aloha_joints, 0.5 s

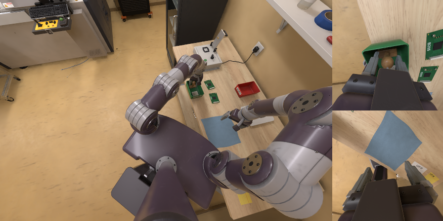R joints 5 1 52 104 0 23 -5, 351 -213 1110, 0 0 -100, 0 -100 0, 94. L joints -7 83 2 50 0 45 31, 596 125 954, 0 0 -100, 40 -91 0, 48. Torso joints 920. Camera -9 29 1770, 31 19 -93, 53 -85 0
[-0.118, 1.442, 0.036, 0.872, 0.000, 0.785, 0.534, 0.51, 0.082, 0.024, 0.900, 1.816, -0.001, 0.402, -0.082, 1.00, 0.920]

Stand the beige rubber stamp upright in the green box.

[-0.118, 1.188, 0.046, 1.038, -0.002, 0.870, 0.536, 1.00, 0.082, 0.025, 0.900, 1.815, -0.001, 0.402, -0.082, 1.00, 0.920]
